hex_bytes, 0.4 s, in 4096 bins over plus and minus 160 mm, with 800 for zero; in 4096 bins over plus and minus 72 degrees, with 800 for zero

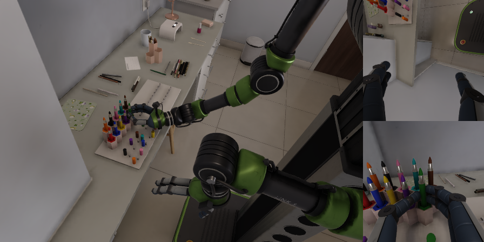R -135 706 654, -94 10 32, 32 -1 95, 8, tips 0 -13 145, 12 12 146, -12 12 147. L 61 579 234, -45 88 15, 84 47 -27, 126, tips 0 75 145, 12 -74 147, -12 -74 147. Base. Camera 785, 8 75 66, 99 -11 0

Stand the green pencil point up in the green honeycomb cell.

7FC800805800800800E128007AB81280085380F8008568117FF7FD803800800800000800800800800800800800800800800800800
